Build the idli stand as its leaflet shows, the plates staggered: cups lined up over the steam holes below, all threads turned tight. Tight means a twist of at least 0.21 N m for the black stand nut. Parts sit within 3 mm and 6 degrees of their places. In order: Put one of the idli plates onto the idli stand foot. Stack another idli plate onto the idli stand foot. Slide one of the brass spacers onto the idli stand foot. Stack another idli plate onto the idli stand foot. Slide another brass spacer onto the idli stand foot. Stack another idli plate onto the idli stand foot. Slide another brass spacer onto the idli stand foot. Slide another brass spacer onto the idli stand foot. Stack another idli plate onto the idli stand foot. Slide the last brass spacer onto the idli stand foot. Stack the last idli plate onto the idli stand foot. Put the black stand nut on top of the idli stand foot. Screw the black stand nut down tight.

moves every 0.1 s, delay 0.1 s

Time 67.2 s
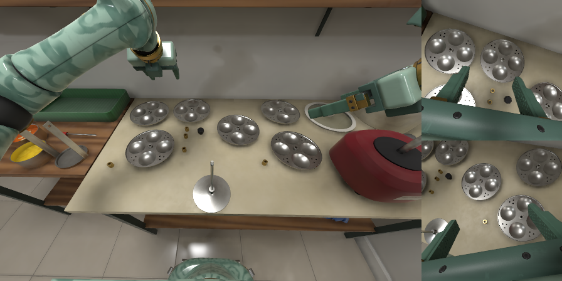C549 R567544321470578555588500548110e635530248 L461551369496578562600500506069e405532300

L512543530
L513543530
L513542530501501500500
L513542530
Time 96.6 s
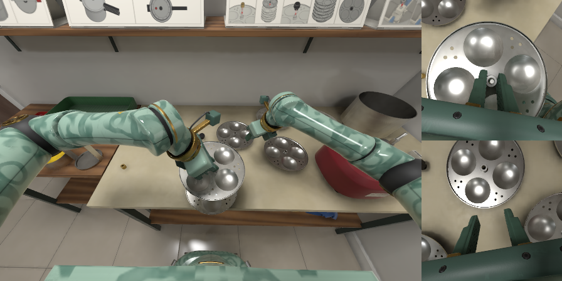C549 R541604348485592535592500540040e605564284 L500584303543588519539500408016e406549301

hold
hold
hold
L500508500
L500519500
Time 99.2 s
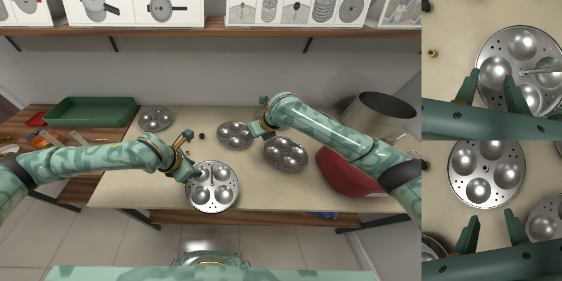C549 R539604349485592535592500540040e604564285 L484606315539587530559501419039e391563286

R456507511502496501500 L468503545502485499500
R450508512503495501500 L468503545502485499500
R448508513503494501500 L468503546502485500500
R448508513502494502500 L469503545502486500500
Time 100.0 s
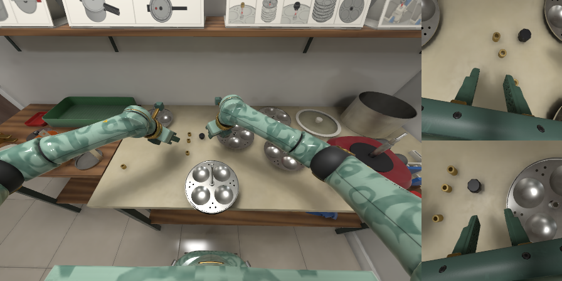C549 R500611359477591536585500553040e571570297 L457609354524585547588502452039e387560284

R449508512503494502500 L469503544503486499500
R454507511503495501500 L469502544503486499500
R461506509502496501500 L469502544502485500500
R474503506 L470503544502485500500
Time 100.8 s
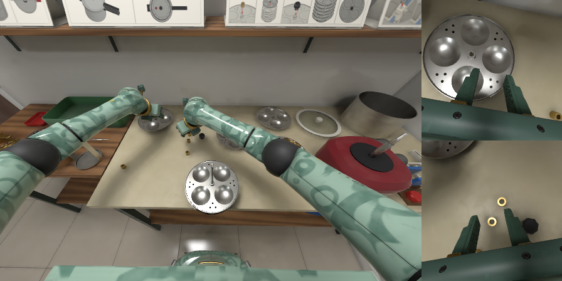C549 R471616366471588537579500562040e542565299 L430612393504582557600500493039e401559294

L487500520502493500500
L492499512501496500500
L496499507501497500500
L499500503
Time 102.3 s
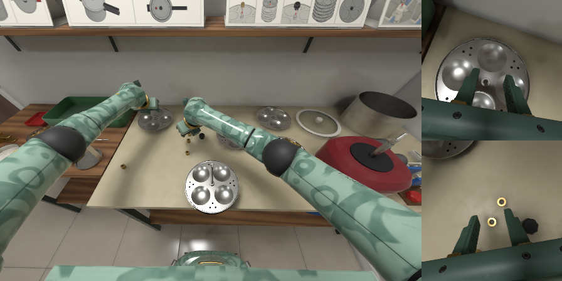C549 R471616366471588537579500562040e542565299 L422613404497581559600499506039e412557301

R499521495 L497521500
R499517497 L499517499
R499515498 L499514499
R499512499 L500512499
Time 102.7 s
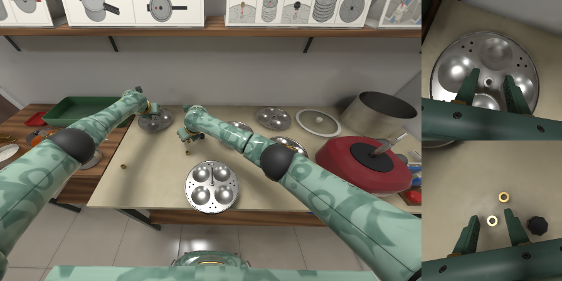C549 R470624364471588537579500561040e541568297 L421621404497581559600499506039e416560301

R500507500 L500507500
hold
hold
hold
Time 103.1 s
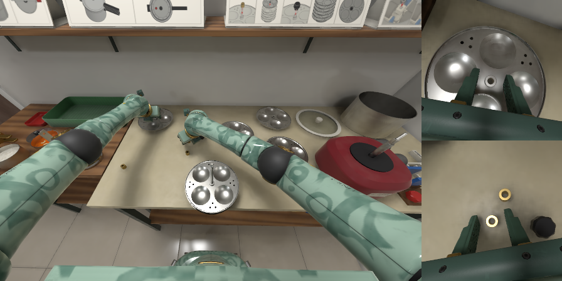C549 R470628364471588537579500562040e539569296 L421624404497581559600499506039e420560302

hold
R500500499500500500460 L500500499500500500461
hold
hold
R501499500
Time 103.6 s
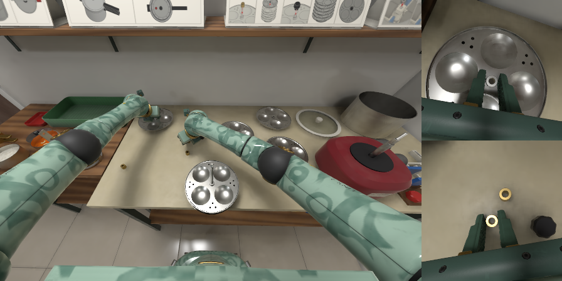C549 R470628364471588537579500562020e540569296 L421624404497581559600500506020e419560302

hold
R500498500
R500497500 L500498500
R500490500 L500490500
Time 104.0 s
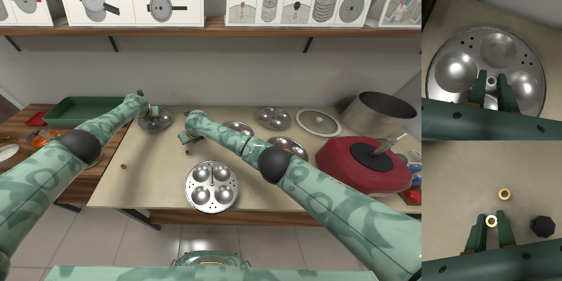C549 R470628364471588537579500562017e540569296 L421624404497581559600500506017e419560302

R500482499 L500481500
R500474499 L500474499
R500472499 L500471499
R500482499 L500480499
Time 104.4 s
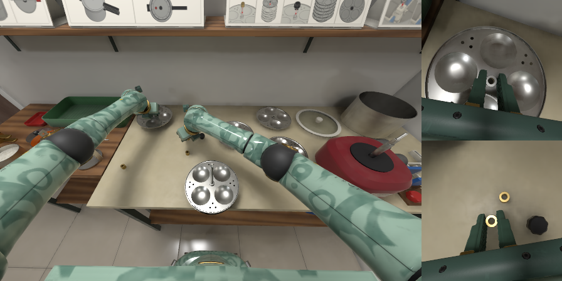C549 R470621364471588537579500561017e542568297 L421618404497581559600500506017e415559301

hold
L500499500
hold
hold
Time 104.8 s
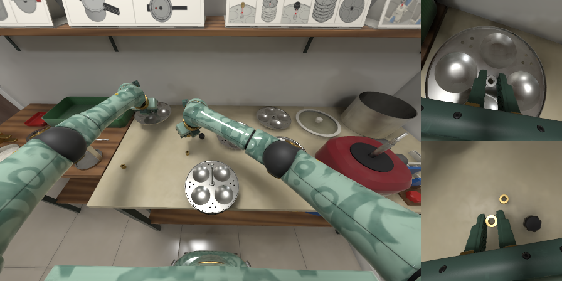C549 R470617364471588537579500562017e543566298 L421613404497581559600500506017e412557301

hold
R500499499
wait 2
R504493492500498500500
R508486483501496500500
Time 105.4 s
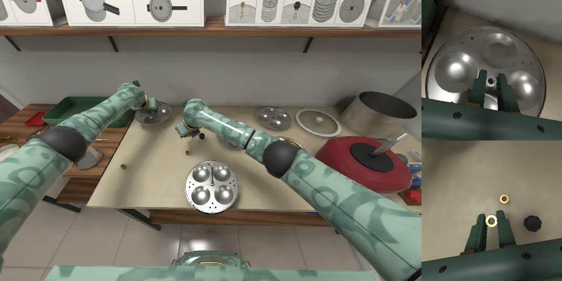C549 R470617364471588537579500562017e543566298 L421613404497581559600500506017e412557301

R512477472500493500500
R515471465500491500500
R518467461499490500500
R518467460499490499500
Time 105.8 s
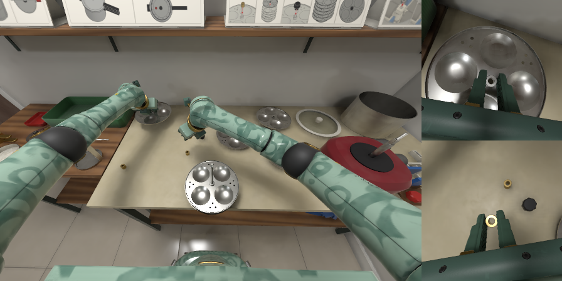C549 R476606351467588535572499570017e555569299 L421613404497581559600500506017e412557301

R518467459499489499500
R518467458499489499500
R519466459499489499500
R518466459499490499500
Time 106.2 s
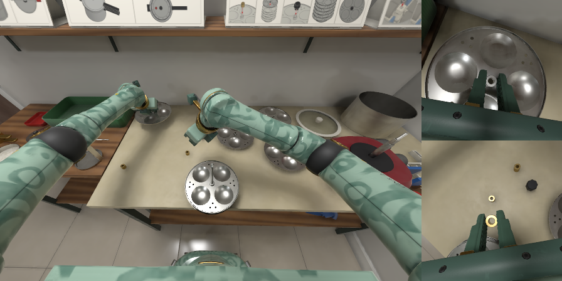C549 R483592334462588529560499580017e569567299 L421613404497581559600500506017e412557301

R518468459499491500500
R519468458499491500500
R519472458499490499500
R518477459500490499500
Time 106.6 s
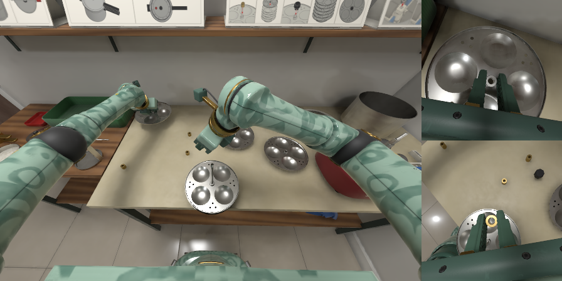C549 R491578317458588524549499587017e580559300 L421613404497581559600500506017e412557301

R516488464499491499500
R513499471499492499500
R508508482499495500500
R503512492
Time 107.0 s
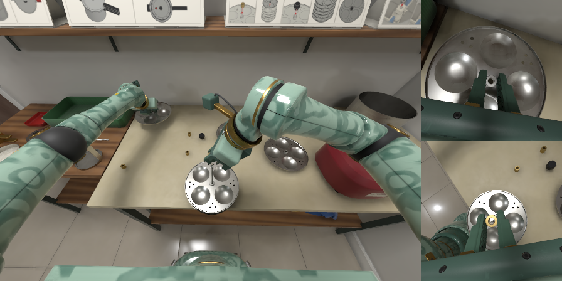C549 R497574305457588519539499592017e588554300 L421613404497581559600500506017e412557301

R501509497
hold
hold
hold
R500500501
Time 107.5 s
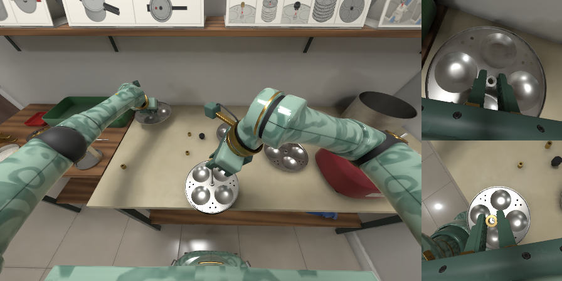C549 R498578303456588518537500593017e589557298 L421613404497581559600500506017e412557301

R500501502
R500502501
R500503500
R500506500e499508497
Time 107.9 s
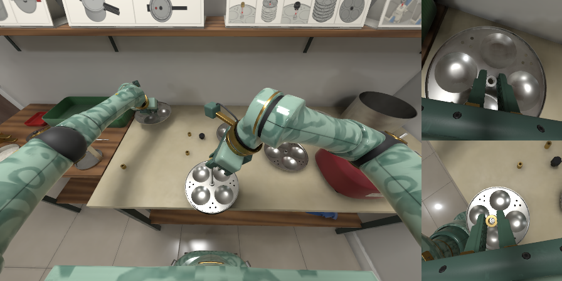C549 R498579303456588518537500593017e589557298 L421613404497581559600500506017e412557301

R501507499e499510496
R500507499
R500508499
R500507499
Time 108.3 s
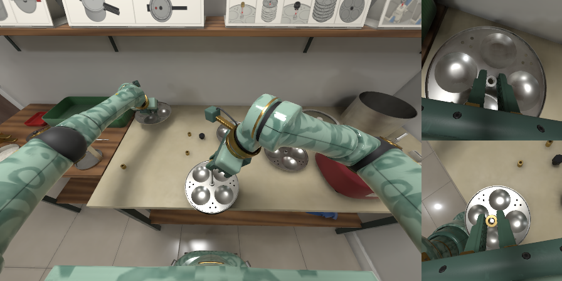C549 R498582303456588518537500593017e589561296 L421613404497581559600500506017e412557301

R500506500
hold
hold
hold
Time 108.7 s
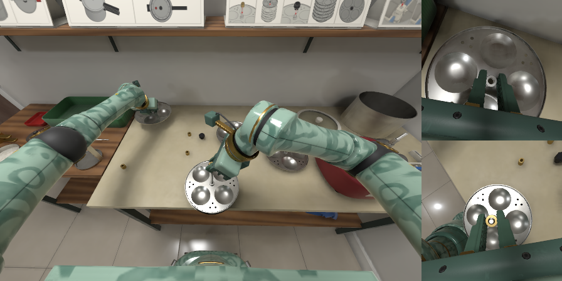C549 R498584303456588518537500593017e589563295 L421613404497581559600500506017e412557301

R500512499
R500525500
R500538500
R500543500
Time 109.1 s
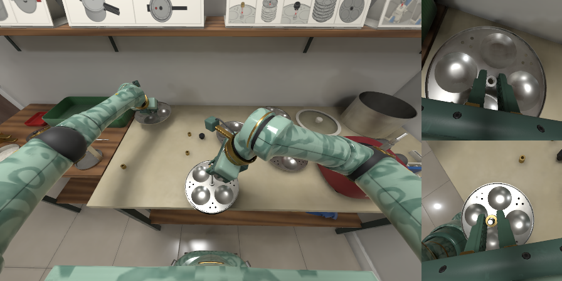C549 R498590303456588517537500593017e590567293 L421613404497581559600500506017e412557301

R501543500
R501535500e502524479
R500524500e500516485
R500513500501500500523e500508492
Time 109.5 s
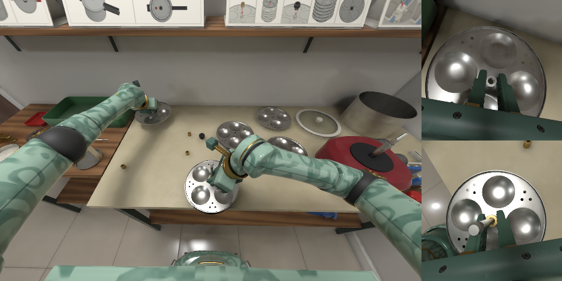C549 R498605304456588517537500593017e591579284 L421613404497581559600500506017e412557301

R501505499e500503497
Re500501499
hold
R501498499 L501498498
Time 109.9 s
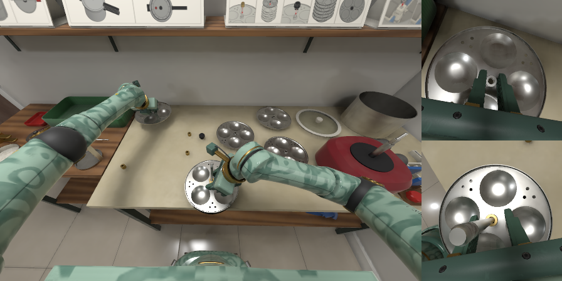C549 R498611303456588518537499593040e591581281 L421613404497581559600500506017e412557301

R509492496 L505495493500503500500
R518485495500501500500 L511491487500507500500
R525485498499505500500 L520484477500511500500
R527490503499510499500 L527478468500515500500e465497482
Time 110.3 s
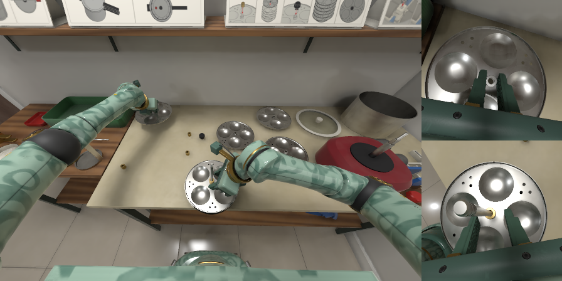C549 R502608302456588519538499593040e595579281 L424611401500581559600500501017e408558299

R528496509499514499500 L530476462500517500500
R528501514499517500500 L531475461500518500500
R529503516498518500500 L532475461499518500500
R529503516498518499500 L532475461499518500500
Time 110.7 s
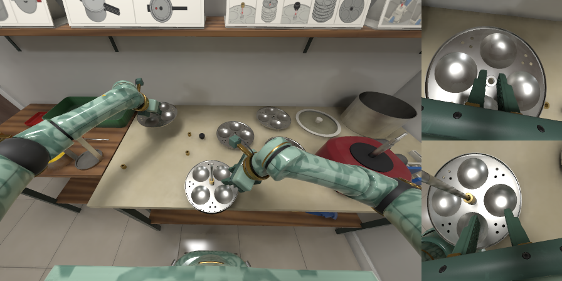C549 R514606306461588525555501584040e604575277 L436602387513580559598501478017e394557291

R528503516499518499500e513497489 L532475461499518499500
R528503517499518499500 L532475460499518499500
R529504516499519500500 L533474460500519500500
R529503516499518500500 L532475461500519500500
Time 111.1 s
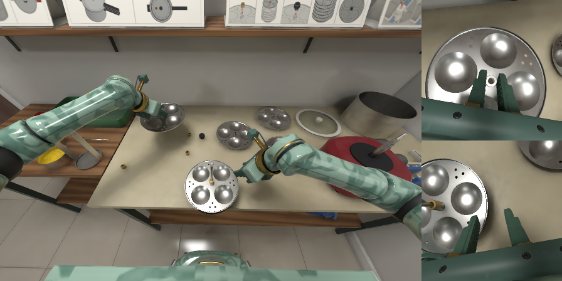C549 R524607312468589531573502568040e610573273 L447593372526580554590500457017e387553286

R529503516499518499500 L532474460499518500500
R529503516499518499500 L531474459499518500500
R529503516499518499500 L532476459500518500500
R529503515499518500500 L533477459500519500500
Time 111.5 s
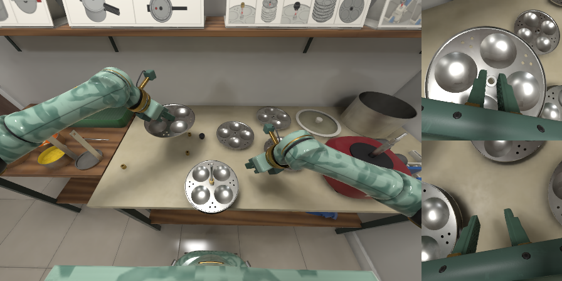C549 R538609321479590538590503543040e615570269 L462581353540581544573501432017e384549285

R529503516499519500500 L534480457500519500500
R529503515498519499500 L534484456499519499500
R529502515498518499500 L534490455499518499500
R529502515499518499500 L534494455500518500500
